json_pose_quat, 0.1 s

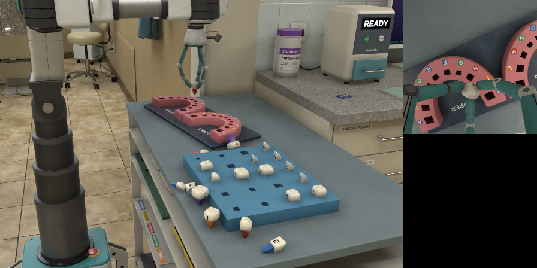R 512 111 124, 0 0 -100, -63 -78 0, 20, tips 0 -15 199, 14 9 199, -14 9 199. Base. Camera 66 -1328 527, 29 88 -37, 95 -31 2
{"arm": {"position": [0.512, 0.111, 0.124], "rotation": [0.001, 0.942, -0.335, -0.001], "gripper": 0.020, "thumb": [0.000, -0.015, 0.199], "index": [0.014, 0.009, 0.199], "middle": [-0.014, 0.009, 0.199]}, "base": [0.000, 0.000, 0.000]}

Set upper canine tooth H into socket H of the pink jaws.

{"arm": {"position": [0.512, 0.111, 0.098], "gripper": 0.005, "thumb": [0.000, -0.006, 0.196], "index": [-0.002, 0.001, 0.193], "middle": [0.003, 0.001, 0.192]}}
